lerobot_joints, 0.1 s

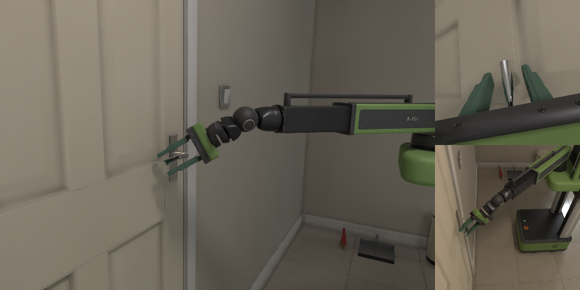R joints -44 200 -22 -33 -56, 757 613 1013, 75 44 -50, 50 13 86, 47. Torso joints 641. Camera 223 1337 1228, 45 -88 -18, -89 -46 2
{"j1.pos": -44.2, "j2.pos": 199.7, "j3.pos": -22.5, "j4.pos": -32.9, "j5.pos": -55.6, "grip.pos": 43, "t1.pos": 641.2}

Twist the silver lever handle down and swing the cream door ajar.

{"j1.pos": -44.1, "j2.pos": 199.4, "j3.pos": -22.4, "j4.pos": -32.9, "j5.pos": -55.7, "grip.pos": 7, "t1.pos": 641.2}
